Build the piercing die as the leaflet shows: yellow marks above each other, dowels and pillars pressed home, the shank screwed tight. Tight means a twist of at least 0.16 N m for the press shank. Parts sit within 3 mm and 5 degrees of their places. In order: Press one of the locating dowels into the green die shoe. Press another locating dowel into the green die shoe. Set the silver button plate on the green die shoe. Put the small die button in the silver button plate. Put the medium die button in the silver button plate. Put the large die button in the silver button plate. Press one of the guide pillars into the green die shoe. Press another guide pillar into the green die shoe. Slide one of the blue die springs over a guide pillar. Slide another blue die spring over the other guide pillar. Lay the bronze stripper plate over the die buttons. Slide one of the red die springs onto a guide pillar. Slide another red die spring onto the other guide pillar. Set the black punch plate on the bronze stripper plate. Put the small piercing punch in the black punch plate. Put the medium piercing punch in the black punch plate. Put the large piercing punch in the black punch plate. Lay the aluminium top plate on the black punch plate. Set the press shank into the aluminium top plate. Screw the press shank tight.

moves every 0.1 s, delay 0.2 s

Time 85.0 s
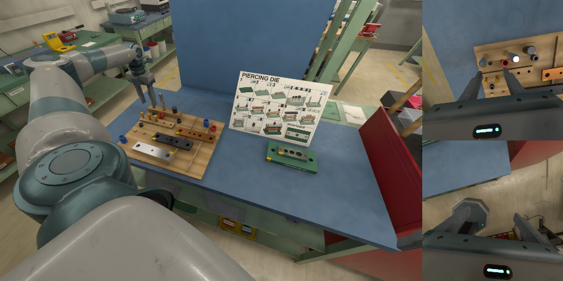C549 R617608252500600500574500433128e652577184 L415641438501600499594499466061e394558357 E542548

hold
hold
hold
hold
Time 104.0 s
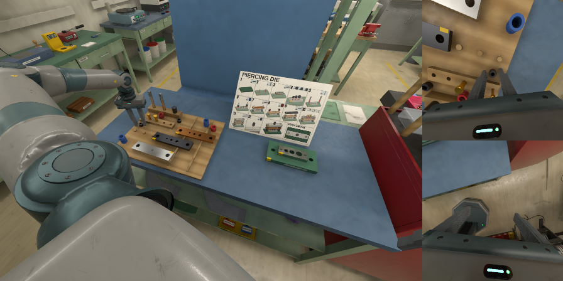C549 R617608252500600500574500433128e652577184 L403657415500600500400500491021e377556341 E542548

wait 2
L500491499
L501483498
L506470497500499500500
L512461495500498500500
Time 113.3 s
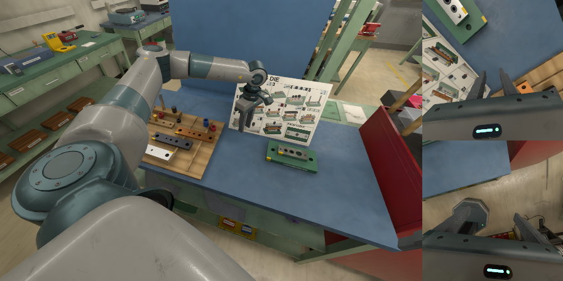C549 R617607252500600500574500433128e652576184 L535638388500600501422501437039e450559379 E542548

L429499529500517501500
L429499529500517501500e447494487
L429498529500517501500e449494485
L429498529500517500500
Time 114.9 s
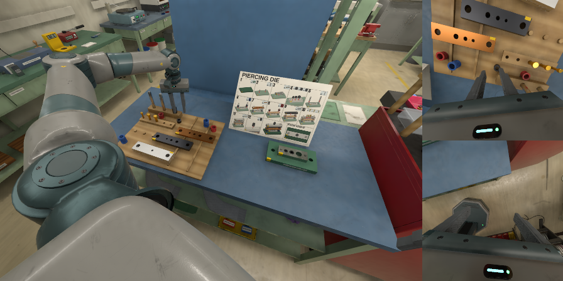C549 R617608252500600500574500433128e652577184 L457641422501600499400501499039e399558361 E542548

hold
L498504499500500500500
hold
hold
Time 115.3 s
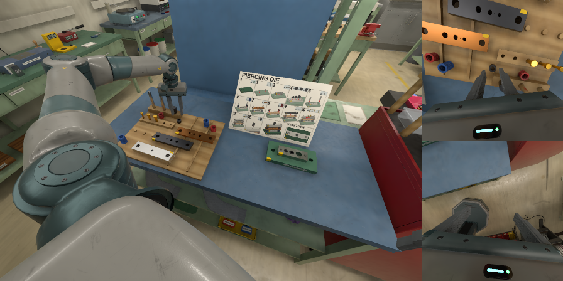C549 R617608252500600500574500433128e652577184 L455646423500600500400500500039e399559361 E542548

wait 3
L501499498
L502498498
hold
L501498498
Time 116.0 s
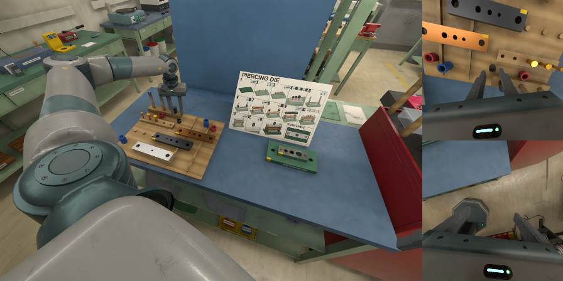C549 R617608252500600500574500433128e652577184 L455646423500600500400500500039e399559361 E542548

hold
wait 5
L500503499
L500507499
L500515499
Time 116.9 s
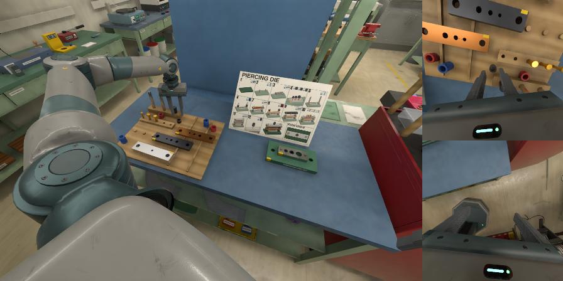C549 R617608252500600500574500433128e652577184 L455646423500600500400500500039e399559361 E542548

L500521499
L500525499
L500525499e508504505
L500520499
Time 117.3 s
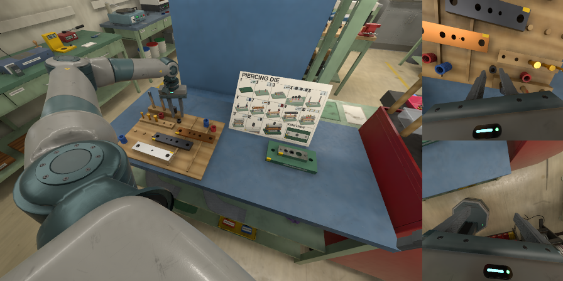C549 R617608252500600500574500433128e652577184 L455651423500600500400500500039e400561362 E542548

L500514499
hold
hold
L500500499
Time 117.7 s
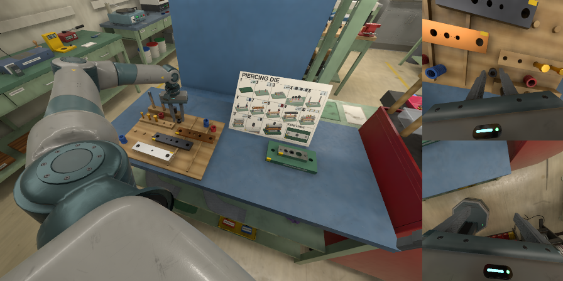C549 R617608252500600500574500433128e652577184 L455657423500600500400500500039e402562362 E542548

hold
hold
L500499499500500500461
hold
hold
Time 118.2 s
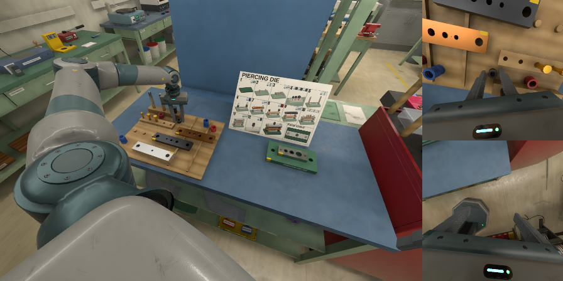C549 R617608252500600500574500433128e652577184 L455658423500600500400500500039e402562362 E542548

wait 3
L500491498
L501483498
L508470495501498500500
L516462492501495500500
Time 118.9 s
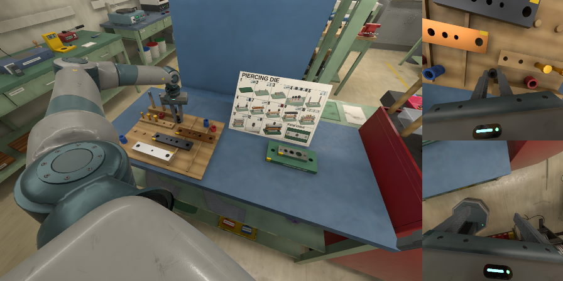C549 R617608252500600500574500433128e652577184 L455657423500600500400500500025e401561362 E542548

L530461486500491500500
L543465481500488500500
L556474475499486500500
L565483471500484500500
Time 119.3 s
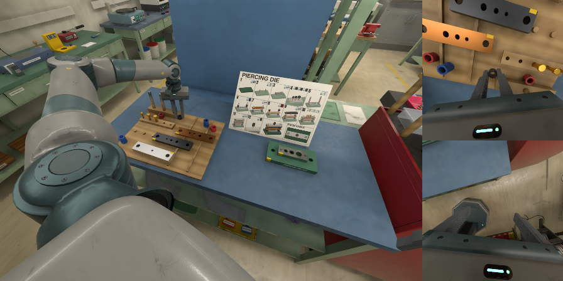C549 R617608252500600500574500433128e652577184 L463646420500600500400500493025e401559362 E542548

L570490469500484500500e536500520
L572494467500483500500e542498522
L573496467500483500500e546499522
L574497467500483500500
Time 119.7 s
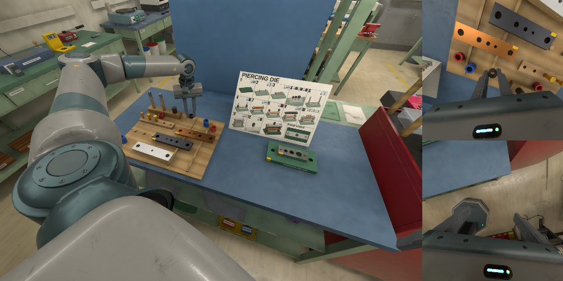C549 R617608252500600500574500433128e652577184 L480642412500600501402500478025e411559368 E542548

L573498467499483500500
L574498467499483499500
L573498467500483499500
L573498467500483499500
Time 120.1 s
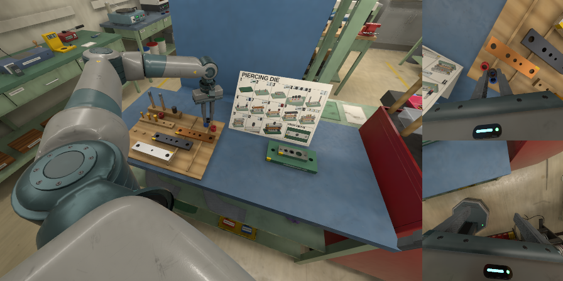C549 R617608252500600500574500433128e652577184 L503641402499600500408499461025e426559374 E542548

L573498467500483500500
L574498467500482500500e568501510
L574498467500482500500
L574498467501483499500
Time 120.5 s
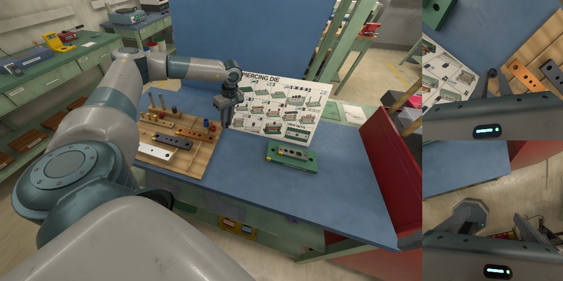C549 R617608252500600500574500433128e652577184 L525641393500600500417500444025e445561378 E542548

L573498467501483499500
L573498467500483499500
L573498467500483499500
L573498467500483499500
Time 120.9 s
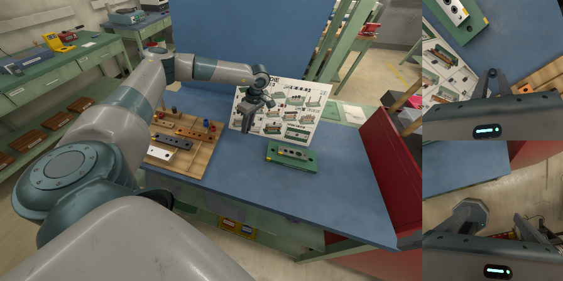C549 R617608252500600500574500433128e651577184 L548641383499600500429500430025e466561379 E542548

L573498467501483499500
L573498467501483500500
L571498468500483500500
L569499469500484499500
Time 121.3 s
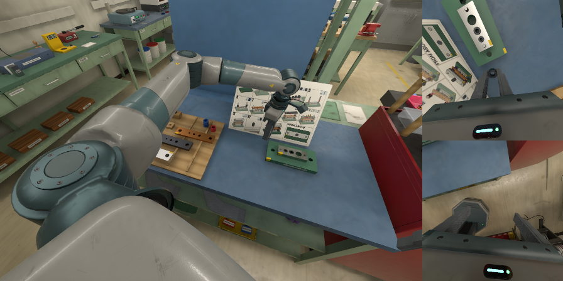C549 R617608252500600500574500433128e651577184 L570640373500600500443500418025e489563374 E542548

L561502472500485499500
L552506476501487499500
L540512482501490499500
L529518487501493499500
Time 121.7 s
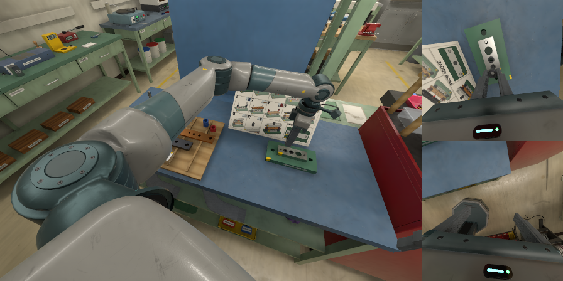C549 R617608252500600500574500433128e651577184 L591641364499600499458499409025e509564366 E542548

L517519492
L508517496
hold
hold
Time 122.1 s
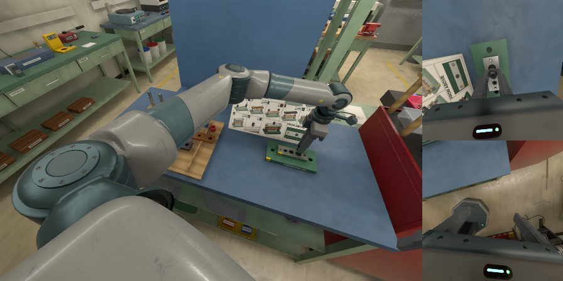C549 R617608252500600500574500433128e651577184 L601646359499600500465500406025e516568361 E542548

L499501500
hold
hold
hold
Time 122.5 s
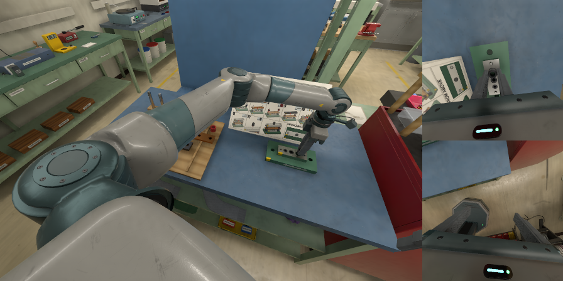C549 R617608252500600500574500433128e651577184 L601648359500600500465500406025e516569361 E542548

hold
hold
L498499500
L497499501
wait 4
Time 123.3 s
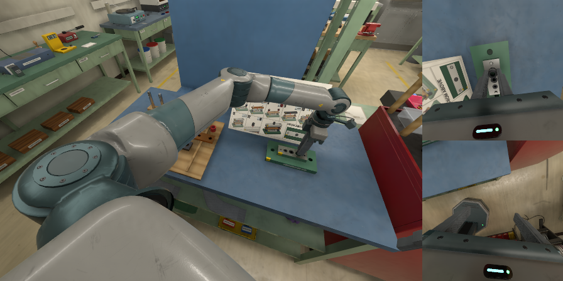C549 R617608252500600500574500433128e651577184 L601648360500600500465500406025e516569361 E542548

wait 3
L498501500
L498504500
L497507500
L498508500
L498507500
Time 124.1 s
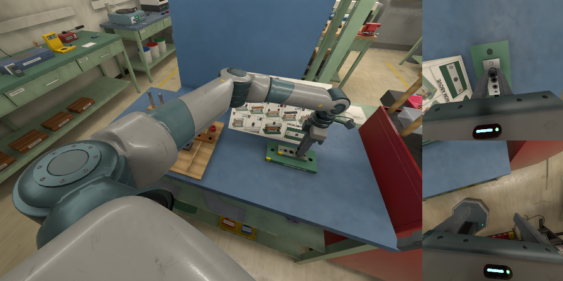C549 R617608252500600500574500433128e651577184 L601650360500600500465500406025e516569361 E542548

L499506499
hold
hold
L498500500
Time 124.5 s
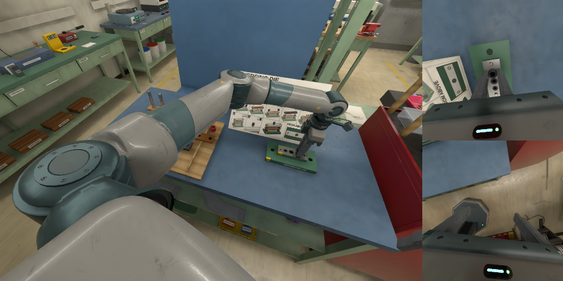C549 R617608252500600500574500433128e651577184 L601652360500600500465500406025e516571361 E542548

hold
hold
L498499500500500500515
L498499500500500500512
hold
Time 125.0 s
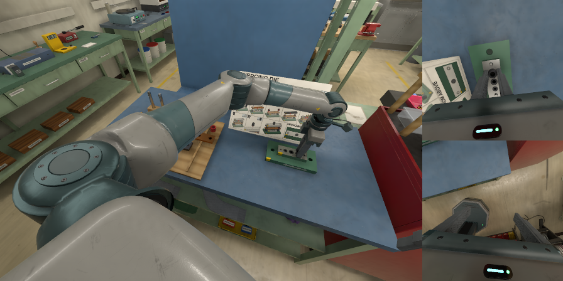C549 R617608252500600500574500433128e651577184 L601652360500600500465500406033e516571361 E542548

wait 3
L499492500
L498484500
L493472502
L485464506e487478511
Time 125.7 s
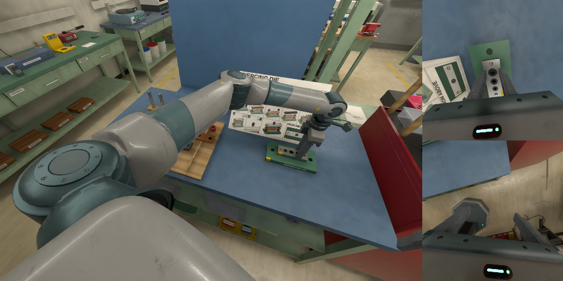C549 R617608252500600500574500433128e651577184 L601651360500600500465500406037e516570361 E542548

L471462513
L458466519
L445473526
L437480529
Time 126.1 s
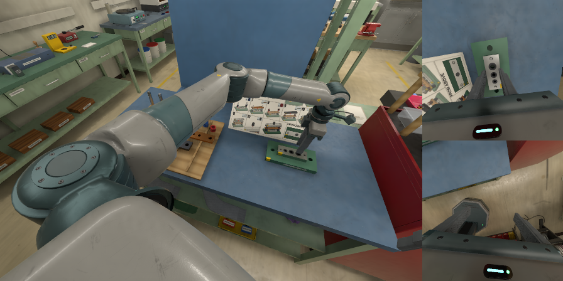C549 R617608252500600500574500433128e651577184 L596641362500600501465501406037e509563366 E542548

L432484532
L429487532
L429488532
L429489532
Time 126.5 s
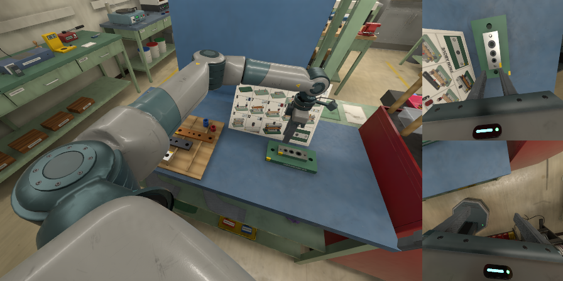C549 R617608252500600500574500433128e651577184 L578635371500600501465501406037e489559374 E542548

L429489532
L429489533
L429488533e435493504
L429488532e437491501
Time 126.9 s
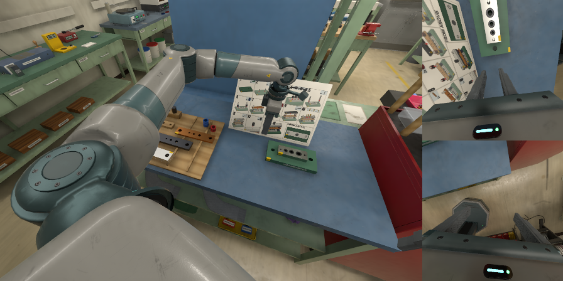C549 R617608252500600500574500433128e651577184 L556632381501600501465501406037e468558379 E542548

L429488532
L430489532
L430489532
L430489532
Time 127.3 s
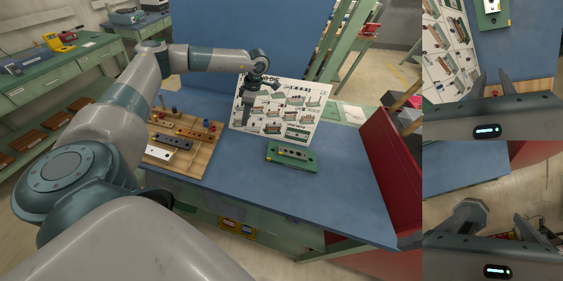C549 R617608252500600500574500433128e652577184 L535629392500600500465501406037e448556379 E542548

L430489532
L430488532
L429488532
L429488532e456496484
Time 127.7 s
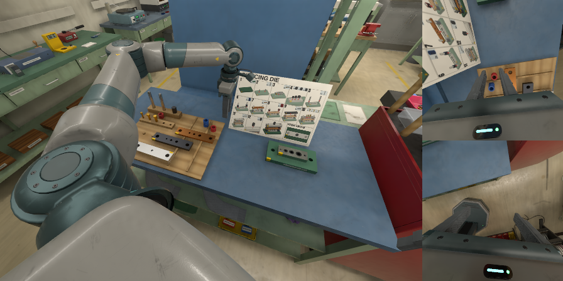C549 R617608252500600500574500433128e652577184 L514626402500600500465500406037e430555375 E542548

L430488532e460495484
L430489532e462496484
L430489532e467497485
L430488532e469499485
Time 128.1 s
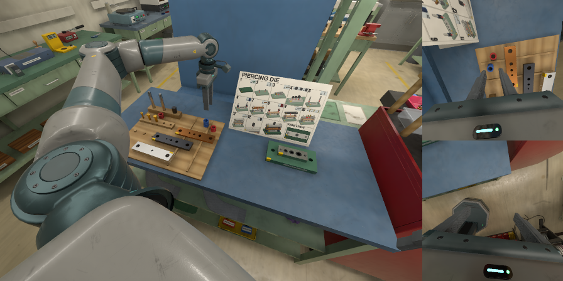C549 R617608252500600500574500433128e652577184 L492622413500600500465500406037e416554370 E542548

L430488532e473497485
L430488531
L430488531
L431488531
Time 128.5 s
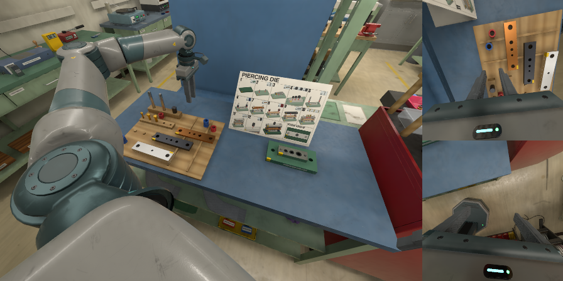C549 R617608252500600500574500433128e652577184 L471619423500600500465500406037e406553365 E542548

L432489531
L435490530
L442494526
L450499522
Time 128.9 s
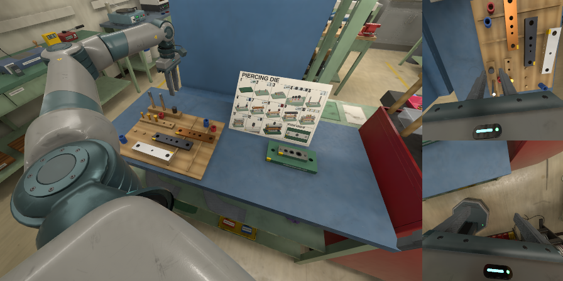C549 R617608252500600500574500433128e652577184 L450616433501600500465500406037e401553363 E542548

L462508516
L472514512
L483516506
L491514503
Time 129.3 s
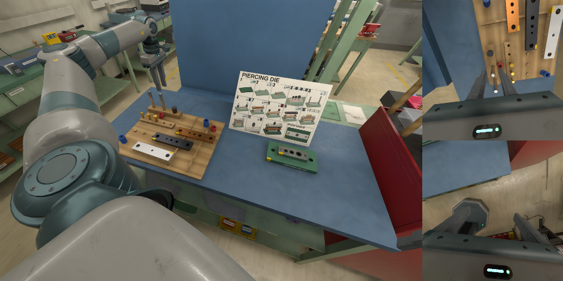C549 R617608252500600500574500433128e652577184 L435617441501600500465500406037e401553362 E542548

L497509500
L499504499
hold
hold
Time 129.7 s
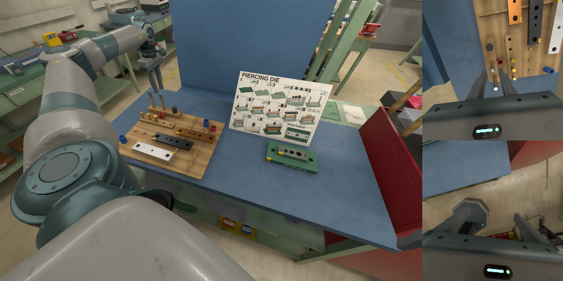C549 R617608252500600500574500433128e652577184 L432621442500600500465500406037e401554362 E542548

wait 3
L501499498
L502498497
hold
hold
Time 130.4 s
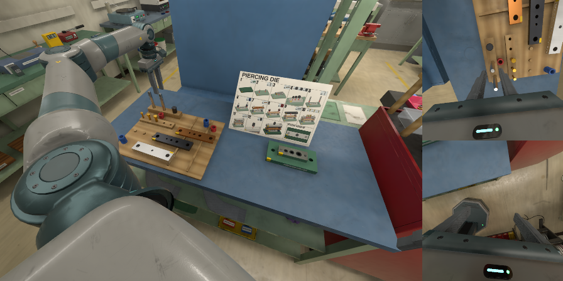C549 R617608252500600500574500433128e652577184 L432621442500600500465500406037e401554362 E542548

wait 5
L500504499
L500511499
L500521499
L500528498
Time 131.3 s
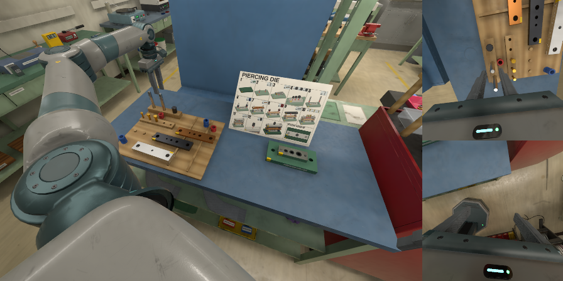C549 R617608252500600500574500433128e652577184 L432622442500600500465500406037e401555362 E542548

L500532499
L500532498
L500526499
L500519498
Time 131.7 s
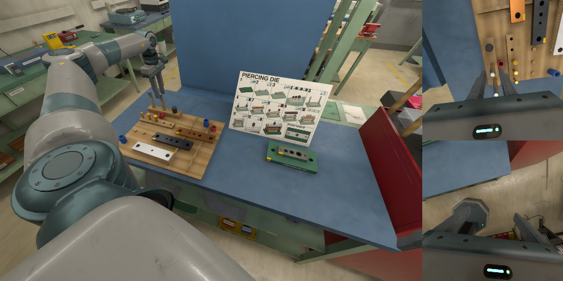C549 R617608252500600500574500433128e652577184 L432631442500600500465500406037e401557362 E542548

hold
L500504498
hold
hold
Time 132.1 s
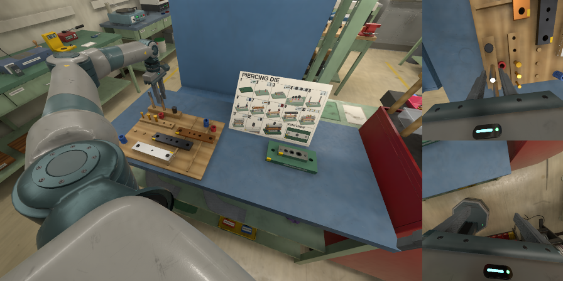C549 R617608252500600500574500433128e652577184 L432637442500600500465500406037e401558362 E542548

hold
L500499499500500500463
hold
hold
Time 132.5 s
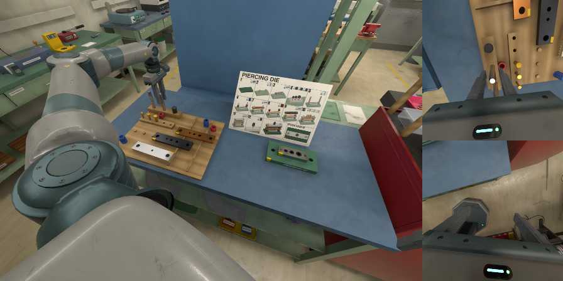C549 R617608252500600500574500433128e652577184 L432637442500600500465500406026e401558362 E542548

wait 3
L500492499
L500484499
L500470498
L502458497
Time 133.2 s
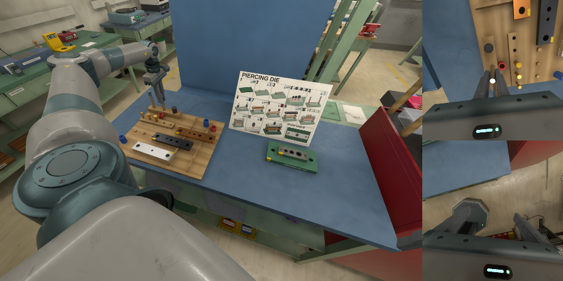C549 R617608252500600500574500433128e652577184 L432636442500600500465500406018e402558362 E542548

Re500500501 L508451494e499486500
L516451491
L528457485
L540466479
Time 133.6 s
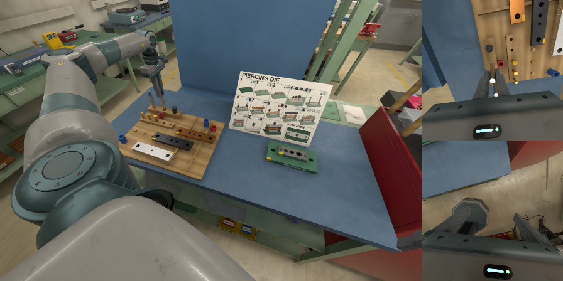C549 R617608252500600500574500433128e652577183 L434624441500600500465500406018e401555362 E542548

L552476473
L560485468
L565492466
L567497464
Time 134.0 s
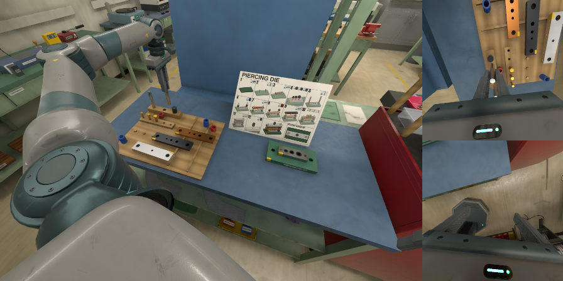C549 R617608252500600500574500433128e652577184 L448615434500600500465500406018e401553362 E542548

L568499464
L569500464e524498513
L569500464e528496515
L568501463
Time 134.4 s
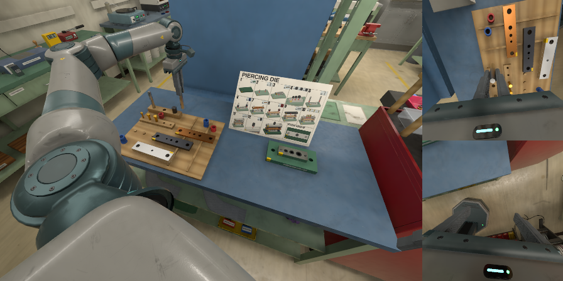C549 R617608252500600500574500433128e652577184 L468615424499600500465500406018e406553365 E542548

L568501463
L568501463
L568501464
L568501464
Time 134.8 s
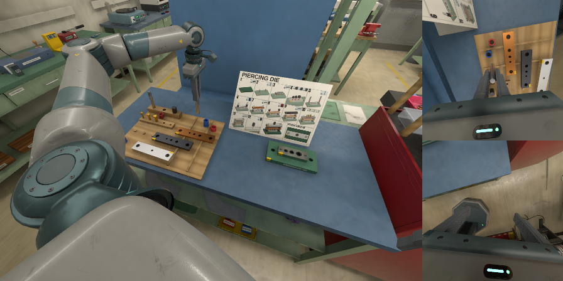C549 R617608252500600500574500433128e652577184 L489616413499600500465500406018e415552370 E542548

L568501464
L568500464e553499516
L568501464e555497514
L568501464e557496512
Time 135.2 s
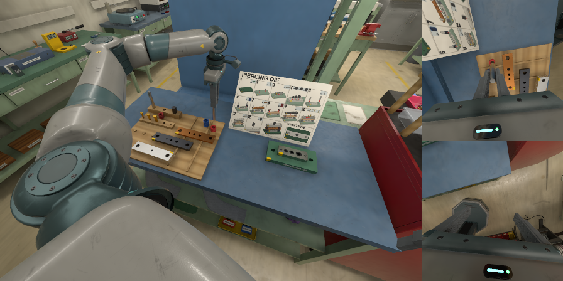C549 R617608252500600500574500433128e652577184 L510617402500600500465500406018e429552375 E542548

L568501464
L568500465
L568500465
L568501464
